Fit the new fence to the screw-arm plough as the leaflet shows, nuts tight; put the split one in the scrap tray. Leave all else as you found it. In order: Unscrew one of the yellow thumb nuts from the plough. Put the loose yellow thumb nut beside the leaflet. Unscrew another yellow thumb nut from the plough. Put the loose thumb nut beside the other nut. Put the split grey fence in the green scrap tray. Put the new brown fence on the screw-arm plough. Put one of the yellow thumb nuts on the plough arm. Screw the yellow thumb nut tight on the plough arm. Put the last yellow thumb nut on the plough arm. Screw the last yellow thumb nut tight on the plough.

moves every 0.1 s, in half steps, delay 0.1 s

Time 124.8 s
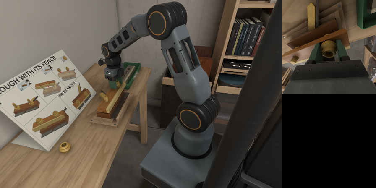C536 R469620436500600501551500586043e523530385

hold
hold
R500498500500496500510
R500498500500486500509
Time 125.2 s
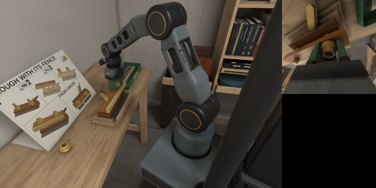C536 R469620436500600500551500586043e523530385

R500496500499448502500
R500498500499410502500
R500498500498392499500
R500500500498388499500
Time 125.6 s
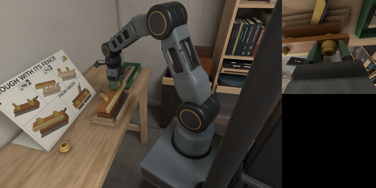C536 R469620436500600500498500600052e523530385

R500500500500388500500
R502500501500390500500
R500500500500388500500
R500500500499388502500
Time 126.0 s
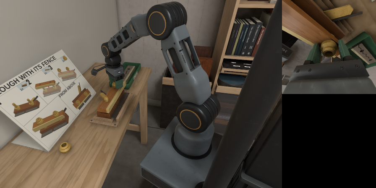C536 R469620437500600500424500566052e523530385

R500500500499388502500
R500500500500388500500
R500500500500390500500
R500500500500390500500
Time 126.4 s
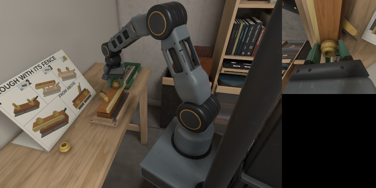C536 R469620436499600500401499489052e523530385

R500500500500388500500
R500500500500388500500
R500500500500388500500
R500500500500390500500
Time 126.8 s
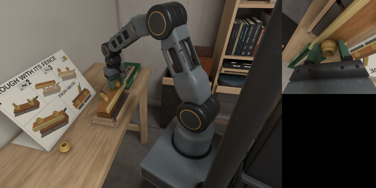C536 R469620437499600500441500419052e523530385

R500500500500390500500
R500500500500388500500
R500500500500388500500
R500500500500390500500
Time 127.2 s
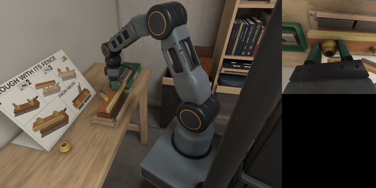C536 R469620437499600500520500402052e523530385

R500500500500390500500
R500500500500388500500
R500500500500388500500
R500500500500396500500
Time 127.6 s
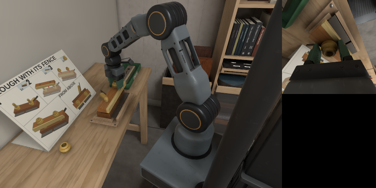C536 R469620437500600500586500449052e523530385

R500500500500434500500
hold
hold
hold
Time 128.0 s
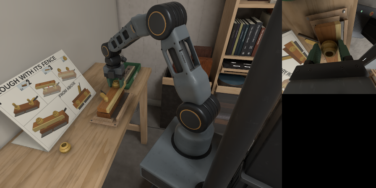C536 R469620436500600500597500475052e523530385

R500500500500504500460
R500500500500516500460
R500500500500556500460
R500500500500596500500
R500500500500616500500
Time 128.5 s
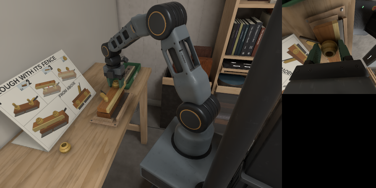C536 R469620436500600500586500449048e523530385

R500500500500620500460
R500500500500620500490
R500500500500620500490
R500500500501622498490
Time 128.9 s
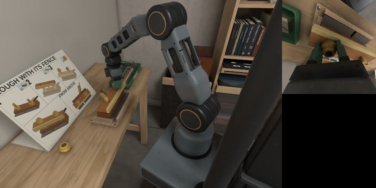C536 R469620436499600500515500401042e523530385

R500500500501622498500
R500500500501620498500
R500500500501620498500
R500500500501620498500
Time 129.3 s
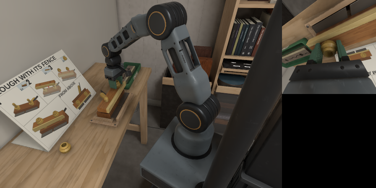C536 R469620436499600500432500427041e523530385

R500500500501622498500
R500500500501622498500
R500500500501616498500
R500500500499600497500
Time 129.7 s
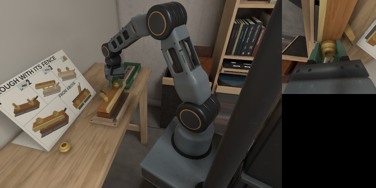C536 R469620436499600500402499518041e523530385

R500500500498580499500
R500500500500562500500
R500500500498552499500
R500500500498544499500
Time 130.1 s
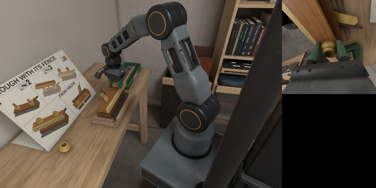C536 R469620436499600500418499558042e523531385

R500500500502488501500
hold
hold
hold
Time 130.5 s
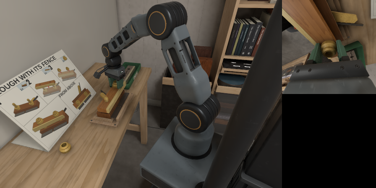C536 R469620436499600501418499557042e523530385

hold
R500500500498508499500
R500500500498520499500
R500500500498528499500
R500500500498530499500
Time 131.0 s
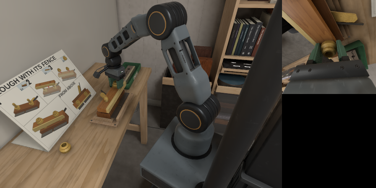C536 R469620436500600500423500564042e523530385

R499500502498522499500
hold
hold
R500500500501504498521
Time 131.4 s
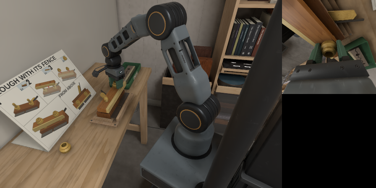C536 R469620436500600499429500570043e523531386

hold
hold
hold
R500500500500502500500
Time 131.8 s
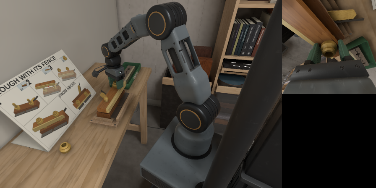C536 R469620436500600500430501571063e522531385

hold
R500496500
R500476500
R498450499500498500500
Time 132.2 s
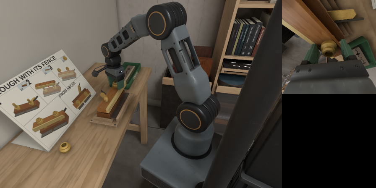C536 R469618436500600500430500571064e523530385

R492422490500488500500
R484408473500474500500
R465430440500454500500
R446466406500438500500
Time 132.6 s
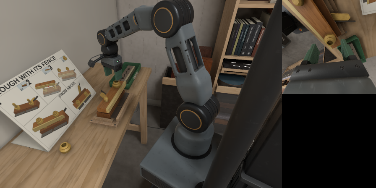C536 R464601427500600500414500551064e527527378

R437490391498430499500
R437498388498428499500
R437500388497428501500
R435502387499428502500
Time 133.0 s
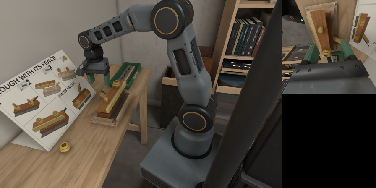C536 R452600406501600500400501507064e524526371

R437502388499430502500
R435502387497428501500
R435502387497428501500
R435504387499428502500
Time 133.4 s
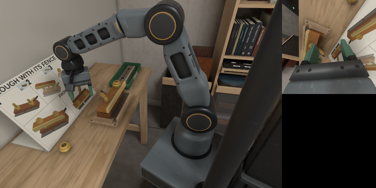C536 R437600379500600500414500450064e517528365

R438516389499428502500
R441534396498428499500
R452568416498428499500
R465598440499430502500
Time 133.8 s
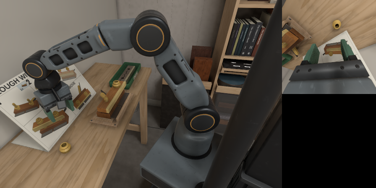C536 R426607360501600500446501416064e506534359

R483614468499442502500
R496610488499458502500
R501588498499478502500
R502558501499492502500
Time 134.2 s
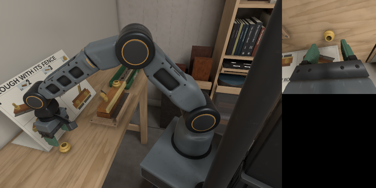C536 R424631356500600500476500403064e498540357

R500530500
R500512500500500500500
hold
hold
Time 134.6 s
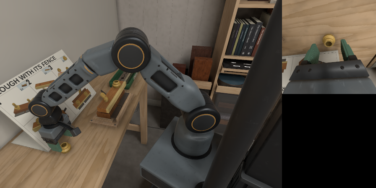C536 R424633356500600500476500403064e497542357

hold
R496514502
R494530506
R495540504
R499542502
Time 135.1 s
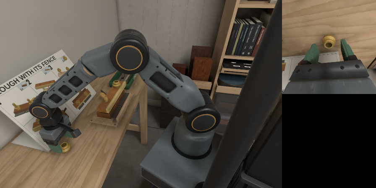C536 R423639357500600500476500403064e494544357

R500536500
R500526500
R500512500
hold
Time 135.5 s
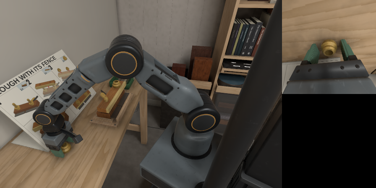C536 R423644356500600500476500403064e492547357

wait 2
R502500501500500500466
hold
R500500500
hold
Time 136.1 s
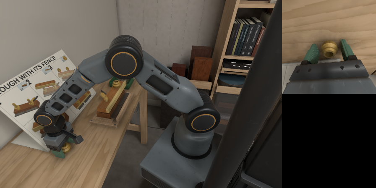C536 R423644357500600500476500403054e492547357

hold
hold
hold
hold
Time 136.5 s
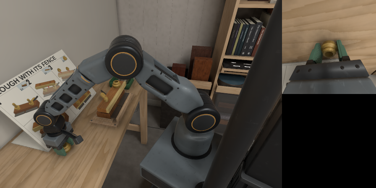C536 R423645356500600500476500403043e492547357

R500488500
R500468500
R500440500500488500500
R500412500500468500500
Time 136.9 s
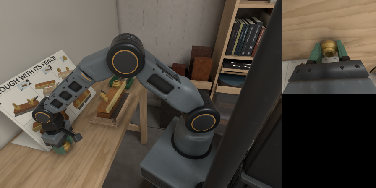C536 R423638356500600500479500402043e495544357

R501398503498442499500
R502394504498420499500
R507398514500406500500
R521406530500402500500
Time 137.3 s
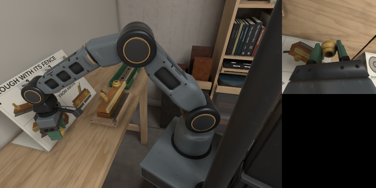C536 R424616358500600500533500406043e503537358

R537424550500400500500
R550446566500400500500
R560470577501400498500
R564488582501400498500
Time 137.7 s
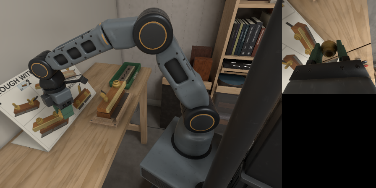C536 R436603373500600500592500462043e514529362

R566498583498400499500
R566500583498400499500
R565500584500400500500
R565500584500400500500
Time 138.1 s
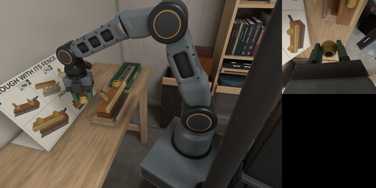C536 R448603389500600499597500525043e524525366

R562508581500406500500
R558520573500418500500
R544532554500442500500
R524538530500470500500
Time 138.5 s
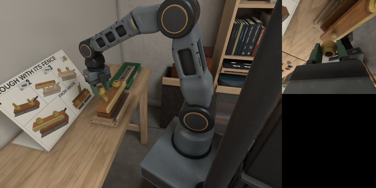C536 R460607404500600499567501575043e529524369

R508532510503490499500
R501516503
R500504500500500500500
hold
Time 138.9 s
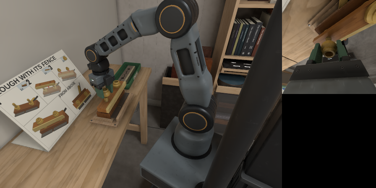C536 R461611405500600500563500578043e528524370

hold
hold
R498514499
R498526499
R498526499502500501500
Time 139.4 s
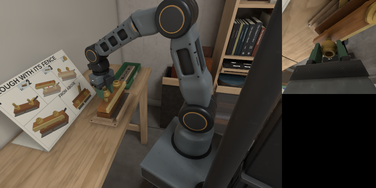C536 R461614405500600499563500577043e526525371

R501518498502508501500
R501510498500550500500
R500504500500594500500
R501502498500616500500
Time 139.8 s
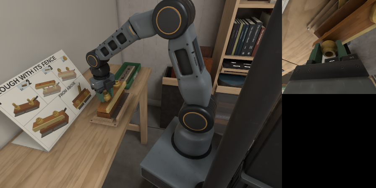C536 R461616405500600500580500560043e526525371

R501502498500622500500
R500502500500622500500
R500502500500622500500
R500502500500622500500
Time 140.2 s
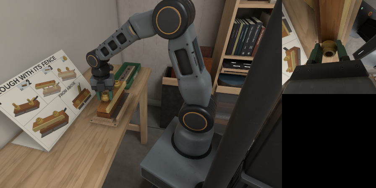C536 R461616405500600500597500476043e526525371

R500502500500622500500
R500502500500622500500
R498502499500620500500
R498502499501620498500
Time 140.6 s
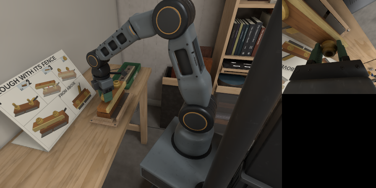C536 R461617405499600500530500405043e526525371

R498502499501620498500
R500502500500620500500
R500502500500622500500
R500502500500622500500
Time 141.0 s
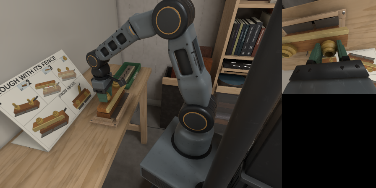C536 R461617405500600500454500411043e526525371

R500502500500620500500
R500502500501620498500
R500502500501622498500
R500502500501622498500
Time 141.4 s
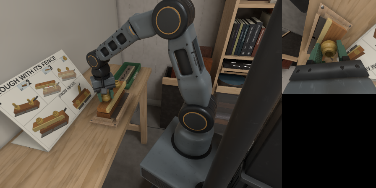C536 R461617405499600500402499480043e526525371

R500502500501620498500
R500502500501620498500
R500502500501620498500
R500502500501620498500
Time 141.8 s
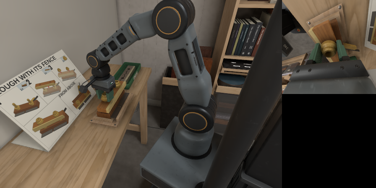C536 R461617405499600500423499564043e526525371

R500502500500622500500
R500502500500622500500
R500502500500612500500
R500502500500572500500
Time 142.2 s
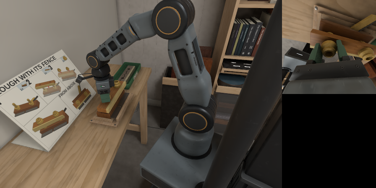C536 R461617405500600500502500600043e526525371

hold
hold
hold
R501502498500496500510
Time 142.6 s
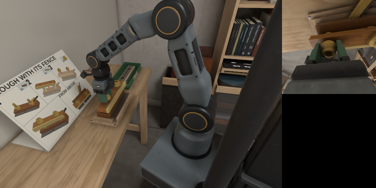C536 R461617405500600500523500597043e526525371

R501502498500484500500
R500502500498444499500
R500502500498402499500
R500502500500382500500
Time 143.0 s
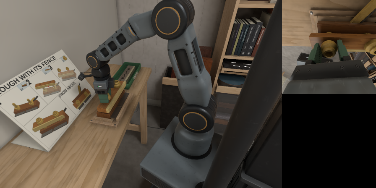C536 R461618405500600500473500596053e525526372

R500500500500380500500
R500498500500380500500
R500498500499380502500
R500500500499380502500
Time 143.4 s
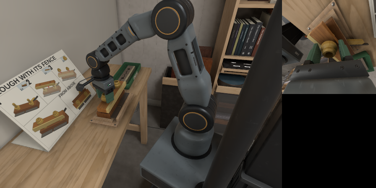C536 R461617405499600500408499540053e525525371

R500500500500380500500
R500500500500380500500
R500500500500380500500
R500500500500380500500
